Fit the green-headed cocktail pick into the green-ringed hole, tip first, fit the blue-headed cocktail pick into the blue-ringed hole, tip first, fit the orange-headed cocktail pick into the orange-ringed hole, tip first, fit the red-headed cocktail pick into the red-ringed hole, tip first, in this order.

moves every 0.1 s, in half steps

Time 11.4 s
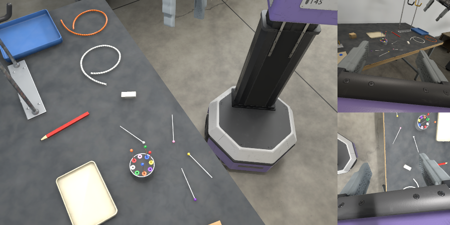C559 R510623391499590456427469439094e496635471 L613630325401507510510501600094e717585374

R500500500500500500496
R496502493
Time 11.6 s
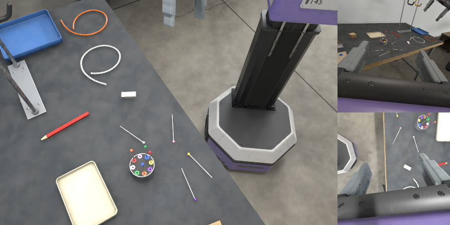C559 R510623391499590456427469439090e496635471 L613630325401507510510501600094e717585374

R490506482501504499489
R482510462501506499500
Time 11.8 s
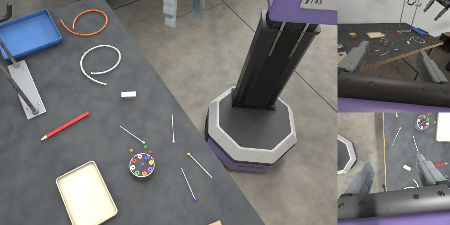C559 R509624390499590457426470440083e496635471 L613630325401507510510501600094e717585374

R472516443503510497488
R463526422503512497500
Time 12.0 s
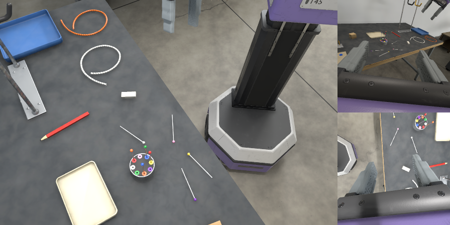C559 R507625386498591458425471441071e495634469 L613630325401507510510501600094e717585374

R451534405504514496489
R446542391503516494500
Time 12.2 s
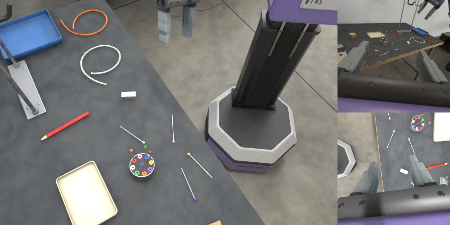C559 R503628378498591459422473444060e493632465 L613630325401507510510501600094e717585374

R443548385503518494489
R443556385501518496500
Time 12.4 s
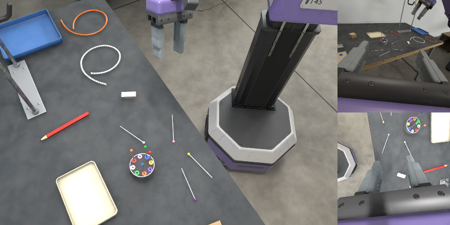C559 R499632369498592460419475447049e491629461 L613630325401507510510501600094e717585374

R446562388501520496489
R449568391503520497500
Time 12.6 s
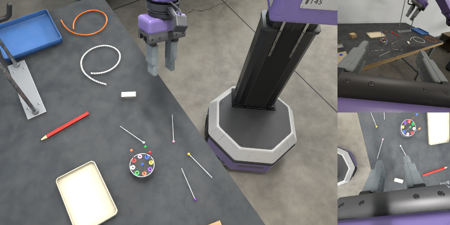C559 R495636360497592461416477451038e489625457 L613630325401507509510501600094e717585374

R451574393503520494488
R453582398503518494500
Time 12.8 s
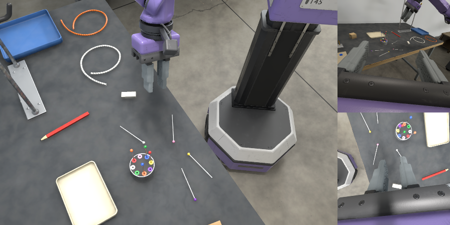C559 R491642352496593463413479455026e488621452 L613630325401507509510501600094e717585374

R456590403503518494489
R464592418501518496500
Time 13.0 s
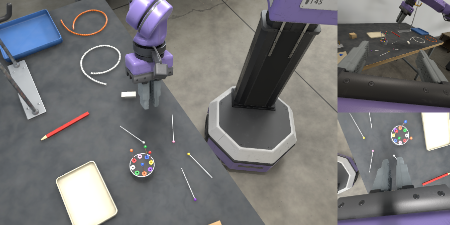C559 R488649344496594465411481459015e487616447 L613630324401507509510501600094e717585374

R472590432500516497500
R482578450500514497500
